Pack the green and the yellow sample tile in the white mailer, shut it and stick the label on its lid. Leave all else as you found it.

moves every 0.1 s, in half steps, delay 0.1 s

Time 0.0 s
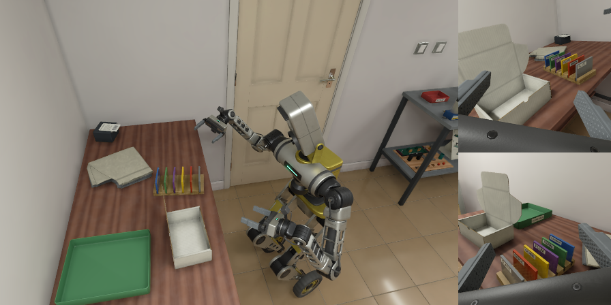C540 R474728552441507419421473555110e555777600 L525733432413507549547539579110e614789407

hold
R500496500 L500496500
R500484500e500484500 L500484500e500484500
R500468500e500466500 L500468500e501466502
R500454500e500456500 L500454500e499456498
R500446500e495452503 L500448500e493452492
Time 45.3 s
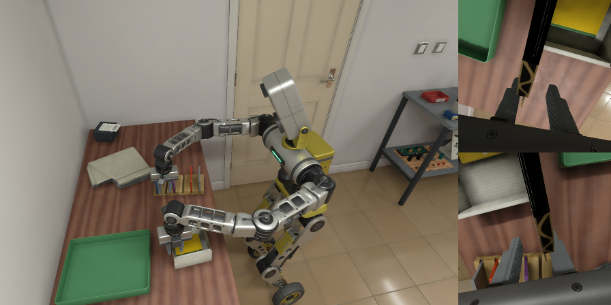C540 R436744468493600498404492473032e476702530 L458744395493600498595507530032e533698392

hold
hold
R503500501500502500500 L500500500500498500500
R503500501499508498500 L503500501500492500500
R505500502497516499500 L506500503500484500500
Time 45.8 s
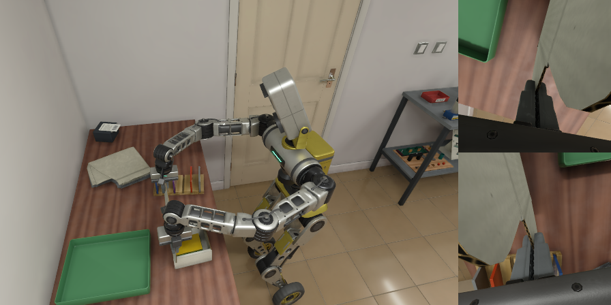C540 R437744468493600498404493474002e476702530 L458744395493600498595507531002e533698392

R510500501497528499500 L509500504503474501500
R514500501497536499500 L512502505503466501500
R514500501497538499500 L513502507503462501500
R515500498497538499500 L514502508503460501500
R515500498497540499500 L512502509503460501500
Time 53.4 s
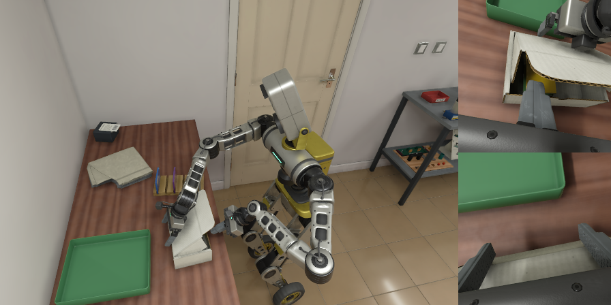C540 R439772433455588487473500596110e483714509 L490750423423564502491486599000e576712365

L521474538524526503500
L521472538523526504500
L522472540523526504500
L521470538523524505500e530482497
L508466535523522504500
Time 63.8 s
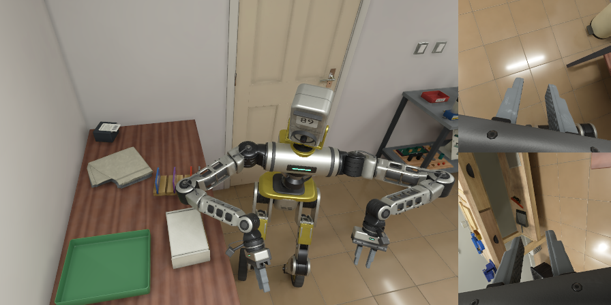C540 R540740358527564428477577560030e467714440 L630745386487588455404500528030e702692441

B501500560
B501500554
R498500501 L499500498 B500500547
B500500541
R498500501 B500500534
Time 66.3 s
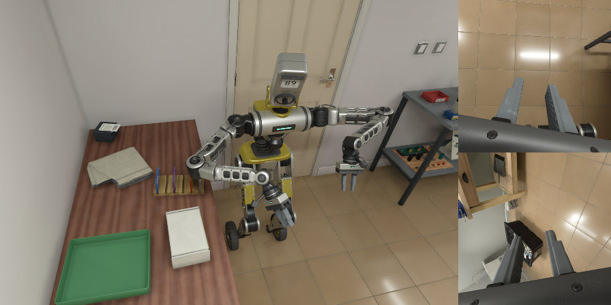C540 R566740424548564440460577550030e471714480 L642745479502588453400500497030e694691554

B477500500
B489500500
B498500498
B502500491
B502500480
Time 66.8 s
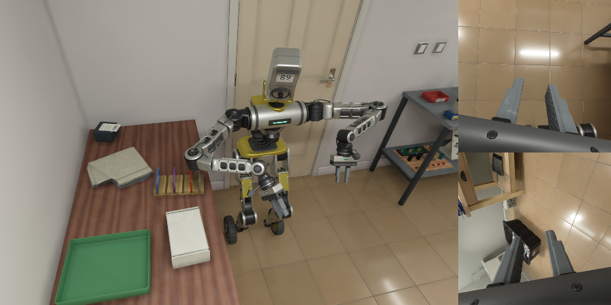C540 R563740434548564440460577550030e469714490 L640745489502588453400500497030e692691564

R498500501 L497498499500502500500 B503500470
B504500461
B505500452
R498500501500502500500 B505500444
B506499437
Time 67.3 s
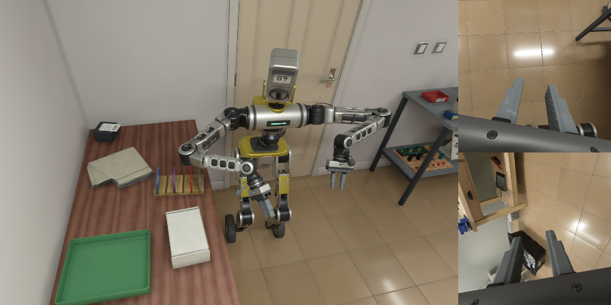C540 R546740433540564434466577554030e460714500 L629745478496588453400500510030e690691546

R498500501 B507499431
L499500498 B508499426
B509500423
R500500500 B509500420
B509499419
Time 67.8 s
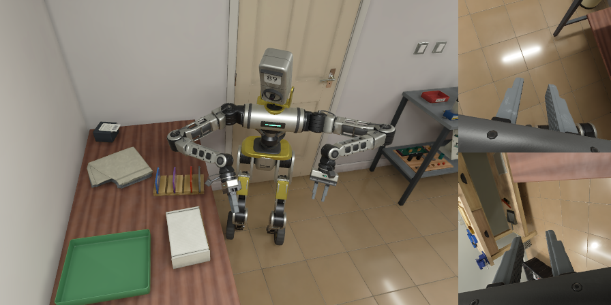C540 R510740439521564426482577561030e444714526 L602745460484588456406500535030e678691510

B508499419
L498500501 B508499420
B508500422
B508500426
B508500431
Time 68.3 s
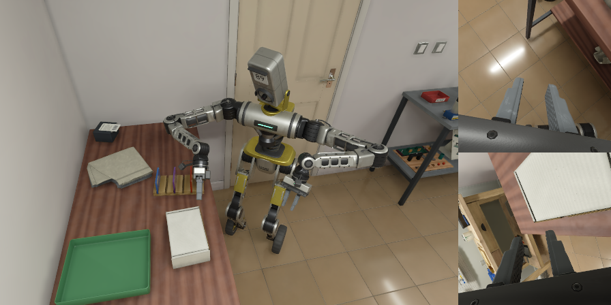C540 R472740456498564423501577564030e435714559 L566745449471588463421500561030e654691474

B507499437
B506499444
L502500499 B505500452
B504500461
B503500470
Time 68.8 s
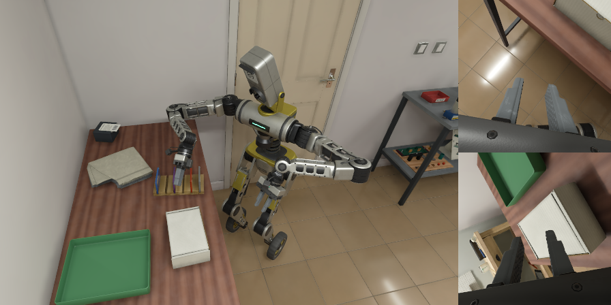C540 R448740476481564425516577562030e435714584 L538745448464588470437500578030e629691452

R501500497 L501500502 B502500480
L503500501 B501500490
R503500498500498500500
hold
R500500500
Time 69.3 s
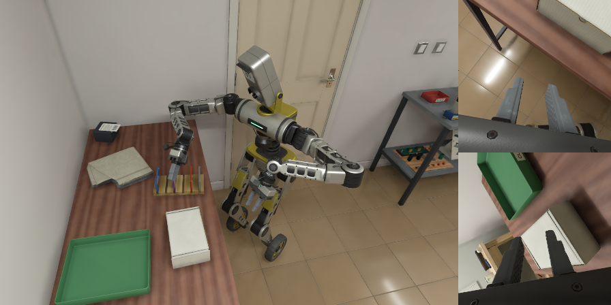C540 R442740482477564427519577561030e436715591 L530745449462588473442500582030e621692447

hold
hold
hold
Re503512496
Re507536496
Re512552493
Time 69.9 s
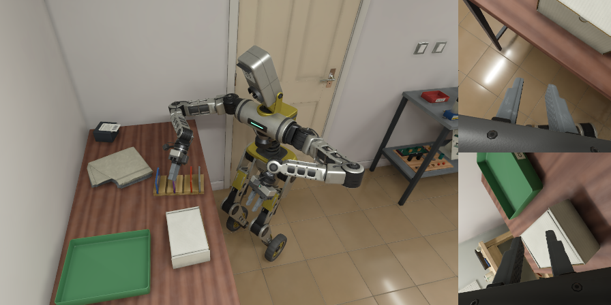C540 R442740482477564427519577561030e436715591 L530745449462588473442500582030e621692447

Re516558491
Re518558488
Re522560486
Re526560481
Re530560476
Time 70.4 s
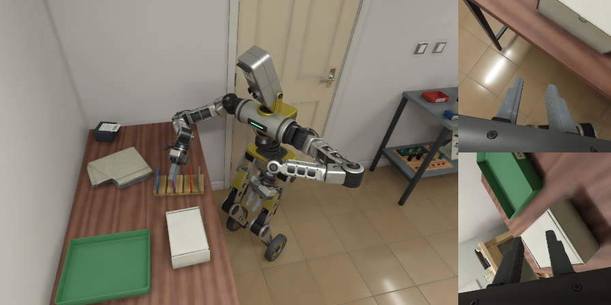C540 R442740482477564427519577561030e440730588 L530745449462588473442500582030e621692447

Re534560474
Re536558471
Re542556468
Re547554465
Re551550460
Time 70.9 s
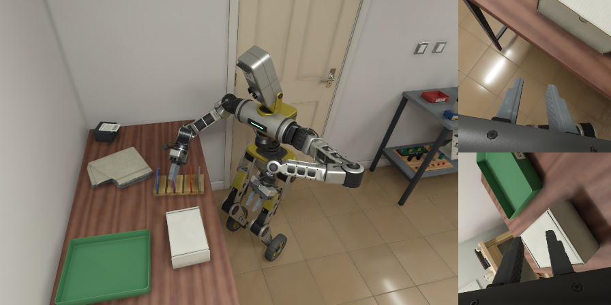C540 R442740482477564427519577561030e450746581 L530745449462588473442500582030e621692447

Re554548457
Re557542455
Re559536454
R497500504e546526468 L497500499
R491502512499504503500e517512497 L494502497500502500500
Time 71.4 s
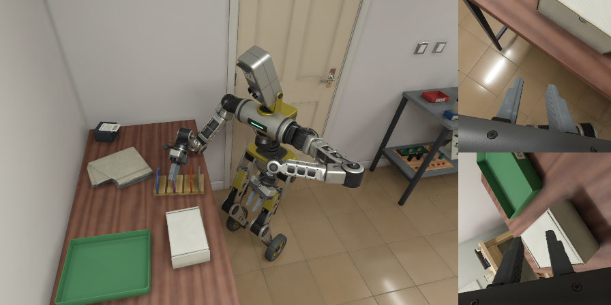C540 R442740482477564426519577561030e464758570 L530745449462588473442500582030e621691447

R481504524499508503500e497506524 L487502493500504500500
R473506538497510504500 L482502492500506500500
R463510553497512504500 L478502489500506500500
R449512569497516506500 L472502486500508500500
R439514584495522507500 L463502484500512500500
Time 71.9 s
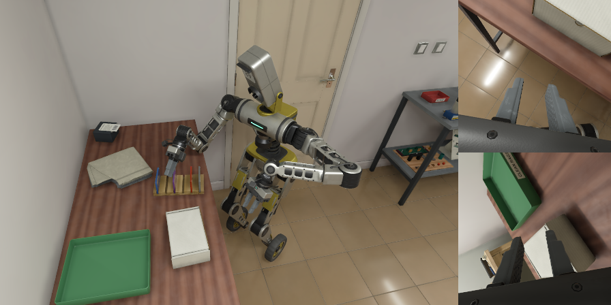C540 R435742492469562428522579558030e466761576 L526745446461588474446500584030e618691446

R432516592493524508500 L459504479501512502500
R431516593493524508500 L455504477499514503500
R433516594494524510500 L452504476498514501500
R433516594494524510500 L450504475498516501500
R432516595495526507500 L450504475501516502500
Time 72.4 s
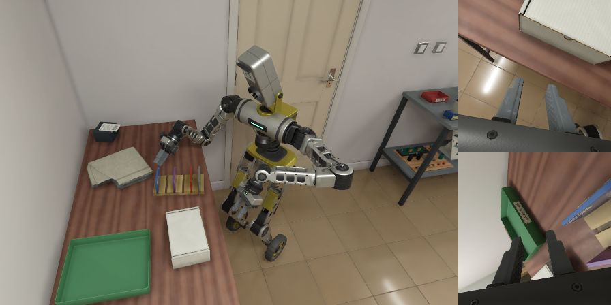C540 R417746517449554433527584548030e471765597 L514747441457588479457500590030e610690443

R432516595495526507500 L451504474501514502500
R433516594494526510500 L450506475498514501500e458498494
R434516596494526510500 L450506475498516501500e454494496
R432516597493526508500 L450504475500516500500
R434516596493526508500 L451504474501516502500
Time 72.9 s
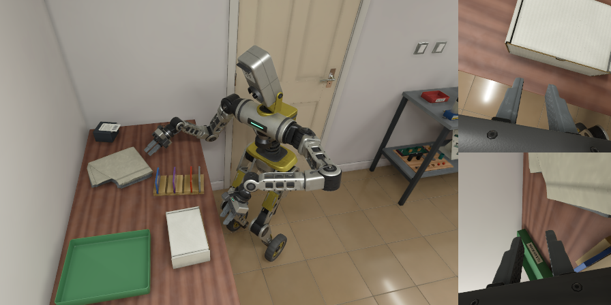C540 R399750542431546445530588536030e480767611 L500748434454588486470500596030e598690441

R434516596496526509500 L451506477499516503500
R434516596494526510500 L451504477498514501500
R434516596494526510500 L451504477500514500500
R435516598493526508500 L451504474501516502500
R435516598495526507500 L451506474499516503500
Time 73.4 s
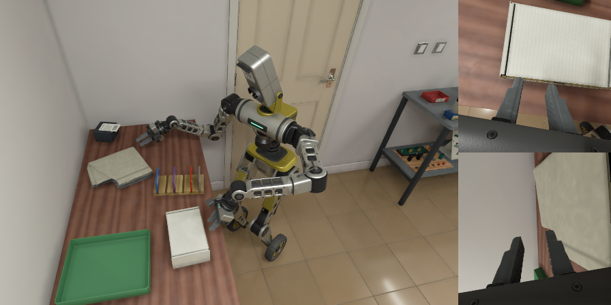C540 R382754566417537459529592525030e486768614 L488749428452587492483500599030e586693441

R435516598494526510500 L451506474498516501500
R435514598494526510500 L451504474498514501500
R437516597493526508500 L452504476498514501500
R437514597495524507500e473490501 L456504479498514501500
R437516597495524507500e469484506 L460504481500512500500
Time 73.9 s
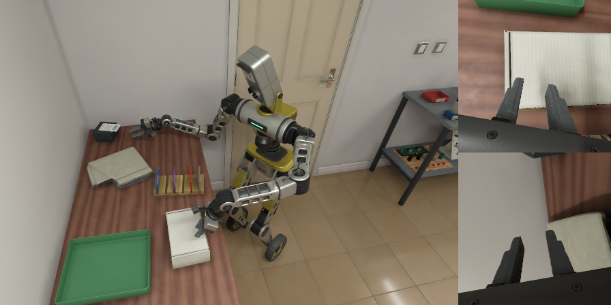C540 R363759595406528479526596512030e483768613 L474751421451587500499500600030e571698443

R436514599494524510500e464482502 L465504483500510500500
R438518594494524510500e461482496 L472502486499508503500
R440526586495524507500e457480492 L480502488499506503500
R449532569495522507500e457480485 L485500490500504500500
R463538541497518506500 L487500493500504500500
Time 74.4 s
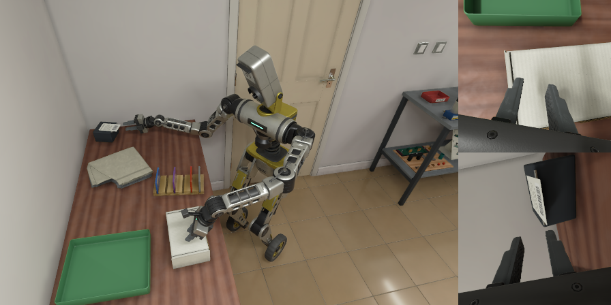C540 R347764619402520499520598502030e473762614 L466751417450586504507500600030e559701448

R479534516497512504500 L491502496
R492518502
hold
hold
L500500500
R497500499
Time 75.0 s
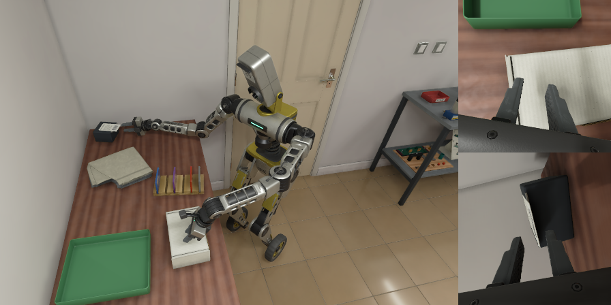C540 R343769623402517505517598499030e468761610 L465752416450586504508500600030e555702450

R482502505500502500500
R466504509e464476497
R461504508
R460504506
R463502502
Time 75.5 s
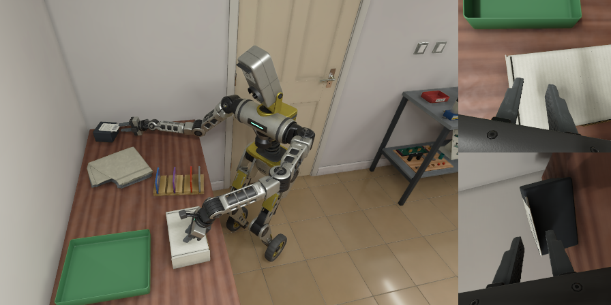C540 R337770624402517506517598499030e462756610 L465752416450586504508500600030e555702450

R467502502
R480502504
hold
hold
R499500498500500500470
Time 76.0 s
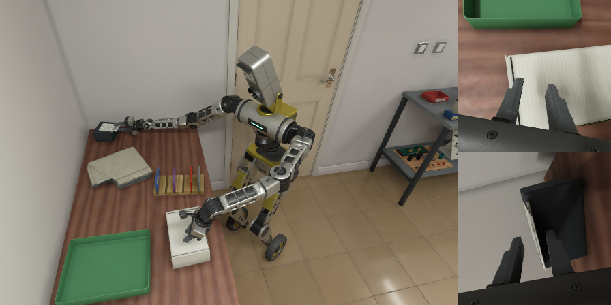C540 R330771625402517507517599499030e454746614 L465751416450586504508500600030e555702450

hold
R500500500
hold
R500500500
R498490501
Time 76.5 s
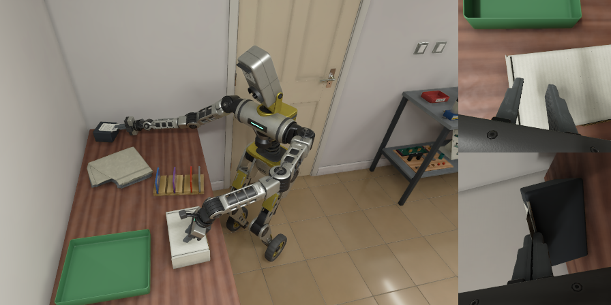C540 R330770625402517507517599499000e454746614 L465752416450586504508500600030e555702450

R496478500
R494468501
R491466500
R491462500
R489458501
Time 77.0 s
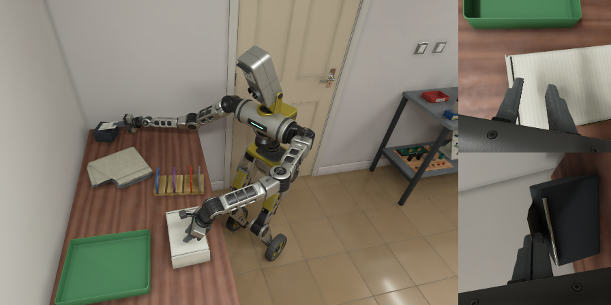C540 R329765625402517506517599499000e454747612 L465752416450586504508500600030e555702450

R491456500
R496454500
R499470498
hold
R500500500
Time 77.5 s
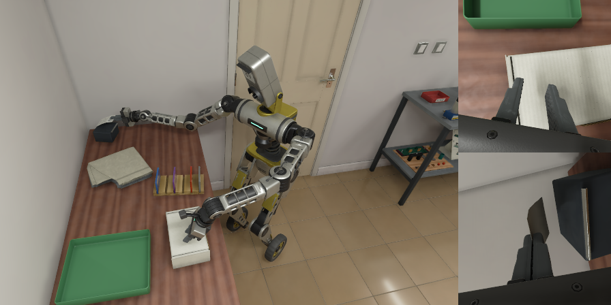C540 R327754625402517507517599499000e452746609 L465752416450586504508500600030e555702450

hold
R501500497
R513496479500494500500
R528490455500486500500
R543484433502480499500e542544506
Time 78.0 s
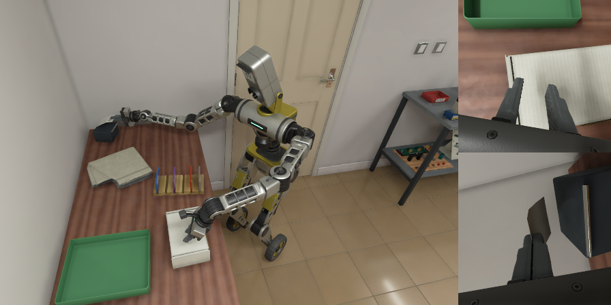C540 R328754624402517505517599499000e453748609 L465752416450586504508500600030e555702450

R554482415502476499500e548544508
R561480407500474500500e549540510
R561480404500472500500
R562482402500470500500
R564484401500470500500
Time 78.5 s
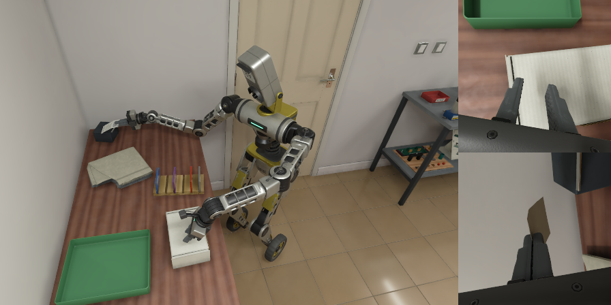C540 R341749605402518487517598503000e465759610 L465751416450586504508500600030e555702450

R565486402500472500500
R565490402500472500500e530516509
R564496401500470500500
R565498402500470500500
R565500402500470500500
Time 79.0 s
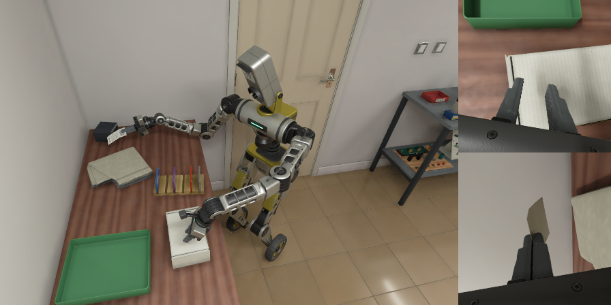C540 R360746576410518460516598508000e474764611 L465752416450586504508500600030e555702450

R565500402500472500500
R566500404499472498500e514506501
R566500404501470497500
R566500404502470499500
R567500406500472500500
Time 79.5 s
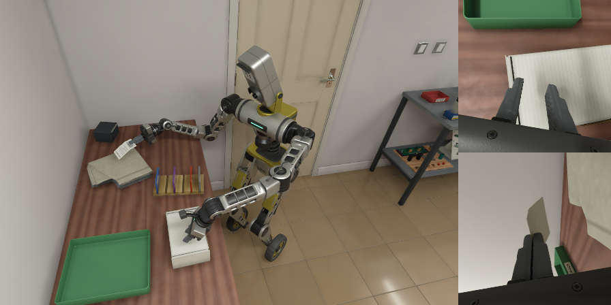C540 R378746550424519438514598512000e479766611 L465751416450586504508500600030e555702450

R568500405500472500500
R568500405500470500500e495500491
R567500406500470500500e491498491
R568500408500470500500
R569500407500470500500
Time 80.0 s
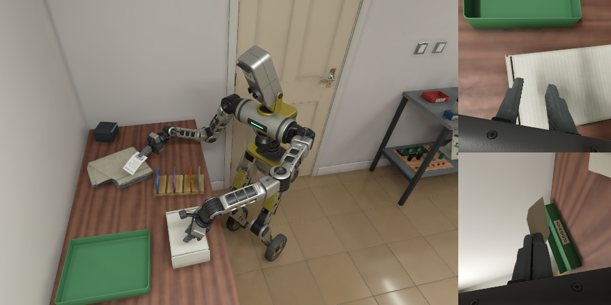C540 R396746525443519420510598516000e479768607 L465751416450586504508500600030e555702450

R569500407500472500500
R568500408502472499500
R569500409502472499500
R569502409500472500500
R570504408499472498500
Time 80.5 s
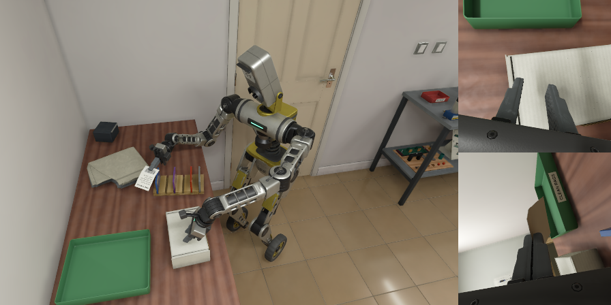C540 R414746500466520408506598519000e476768598 L465752416450586504508500600030e555702450

R569504409500472500500
R570506411500472500500
R568510412502472499500
R568514412502472499500
R568516412500472500500
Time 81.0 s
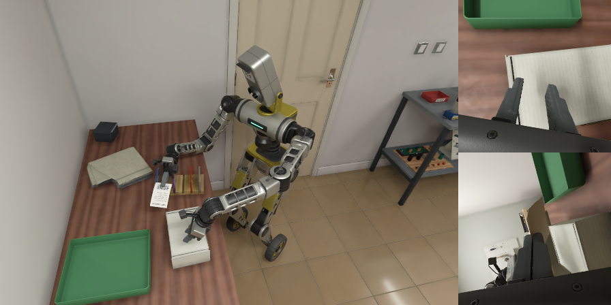C540 R433747476491520403501598520000e473767584 L465751416450586504508500600030e555702450

R568520412500472500500
R569522414500472500500
R568524417502474499500
R560532426504476500500
R547544440510480501500
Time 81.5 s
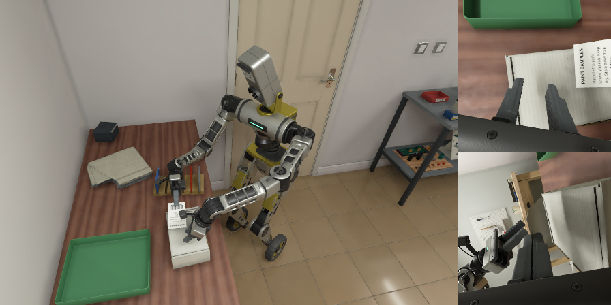C540 R452753452516521404496598521000e473763567 L465752416450586504508500600030e555702450

R526548469518488504500
R507542496529496507500 L499502503
R498534508533500509500 L496510514
R497526506532502508500 L492524527
R497518504526502506500 L488542545
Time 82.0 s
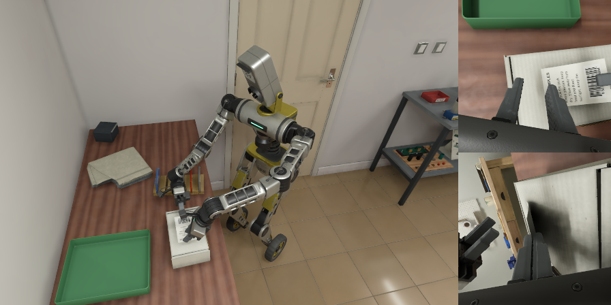C540 R458764445524540411490592538000e470758559 L464752417450586504508500600030e555702450

R497512504519500505500 L485552559
R498506501511500503500 L485558556
L488556541499500498500
R500500500 L494544522
L498532508
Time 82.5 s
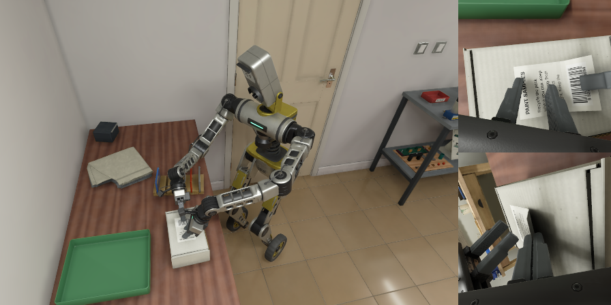C540 R458767445522553418487585552000e468754557 L461766430450587504508500600030e556707449

L501516502
hold
hold
hold
R500498500499500498512
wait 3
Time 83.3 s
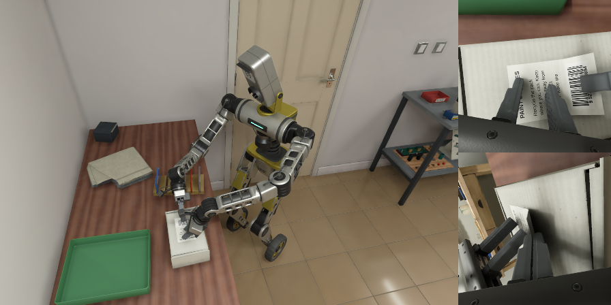C540 R458767445521553418486585551000e468755557 L461769431450586504508500600030e556708449

hold
L502512499
R499498510
R494490526
R488480543503500501513
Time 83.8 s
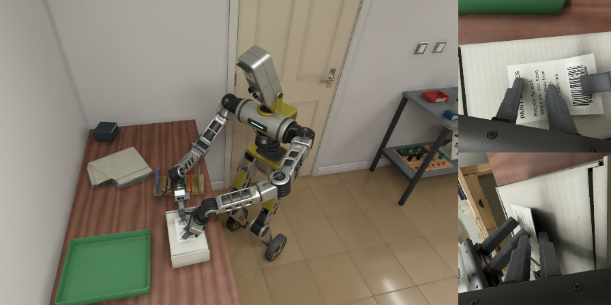C540 R458766446521553418487585551012e468755558 L461769431450586504508500600030e556708449

R485470552508500502500
R483460560515500503525 L500500500
R480448571521498504500 L499476503
R477442579523498505521 L495458519
R480442580524500507500 L487458551
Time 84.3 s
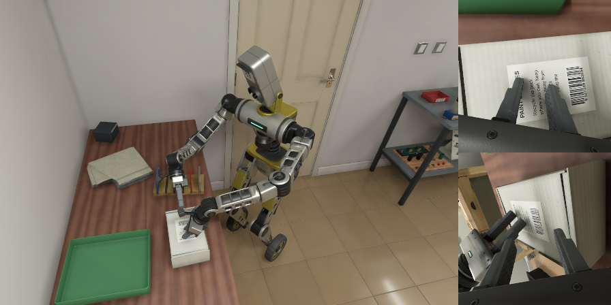C540 R454757461520561424485579559050e461753566 L461767431451587504508500600030e556707449

R482452567523500505509 L486490561
R488464548517500502500 L491526537
R493478529510500501500 L497544511
R496490514 L500538500
L500522500
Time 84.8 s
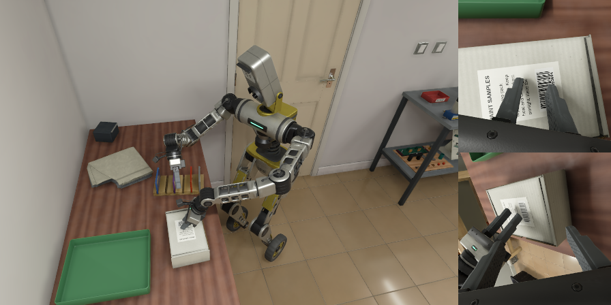C540 R450746476517574435482567572080e452746571 L458767441451587504508500600030e555706450

L500510500
hold
hold
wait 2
R498502497
hold
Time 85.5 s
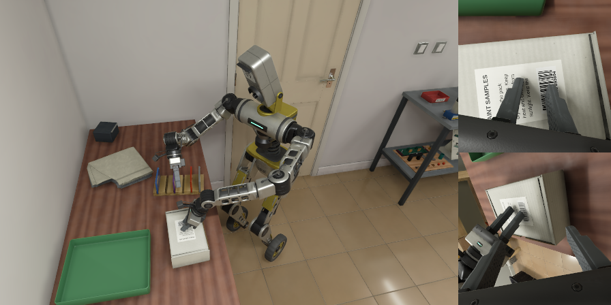C540 R450745477517574435481567572080e452746571 L458769441450587503508501600030e555707450

hold
hold
L502484499
L504458495502502499510e509470495
L516434475
L531430453500500500514
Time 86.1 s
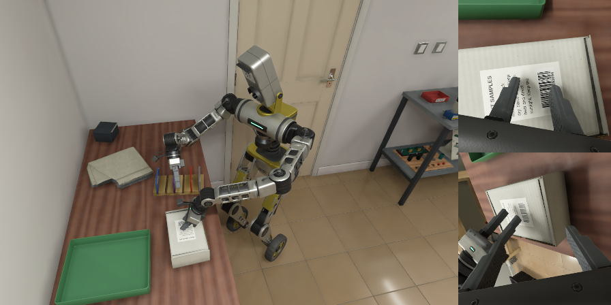C540 R449745476517574435481567572080e452746570 L459763440450587504509500600040e556704449

L543436437
L548444430500500500513
L549448427
L549450427500500500510
L545456436
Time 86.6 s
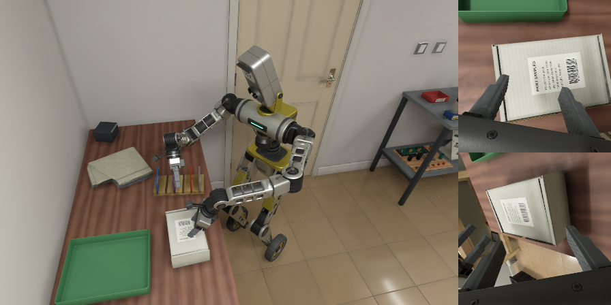C540 R449745477517574435481567572080e452745570 L469748424450587504509500600066e565698445

L540462444500500500504
L527470458
L518480471
L509492488
L504498495
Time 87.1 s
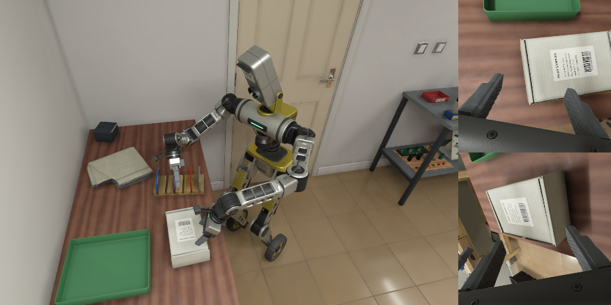C540 R449745477517574435481567572080e452745570 L479739411450587504509500600080e569695444

hold
hold
hold
hold
hold
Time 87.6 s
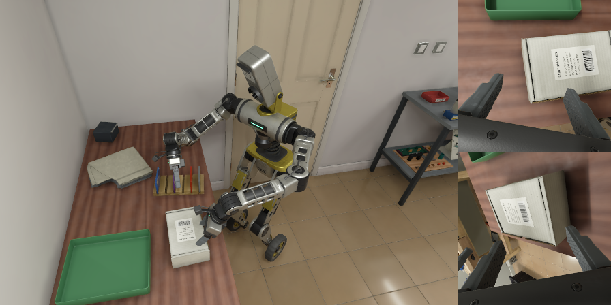C540 R449745477517574435481567572080e452745570 L479739411450587504509500600080e569695444

hold
hold
hold
hold
hold
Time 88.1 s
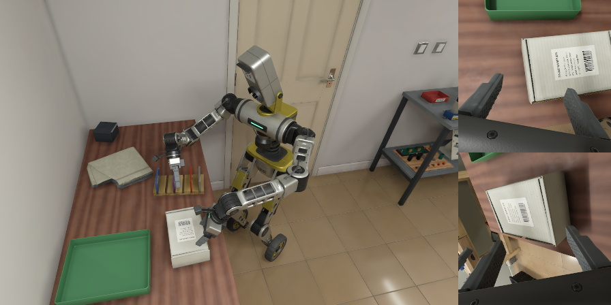C540 R449745477517574435481567572080e452745570 L479739411450587504509500600080e569695444

done
